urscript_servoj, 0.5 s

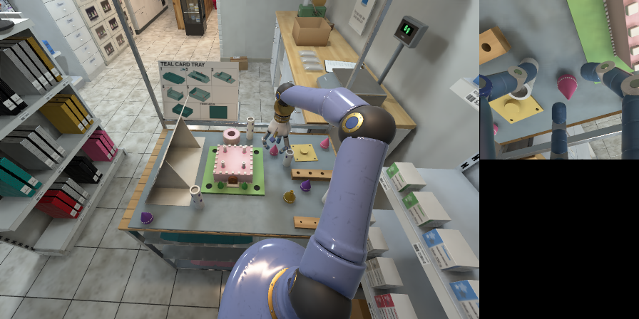R joints 24 49 44 78 -34 67 -13, 609 13 150, 0 0 -100, 81 59 0, 53, tips 0 -35 146, 29 17 147, -30 17 147. Torso joints 588. Base. Camera 17 153 758, 64 2 -77, 3 -100 0
servoj([0.4249, 0.8475, 0.7594, 1.3604, -0.5901, 1.1682, -0.2321])
rq_move(160)
set_thumb([0.000, -0.035, 0.146])
set_index([0.029, 0.017, 0.147])
set_middle([-0.030, 0.017, 0.147])
set_torso([0.588])
set_base([0.000, 0.000, 0.0000])

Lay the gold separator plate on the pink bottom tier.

servoj([0.4591, 1.0180, 0.7005, 1.0016, -0.6327, 1.2770, -0.4638])
set_index([0.030, 0.017, 0.147])
set_middle([-0.030, 0.017, 0.146])
set_torso([0.587])
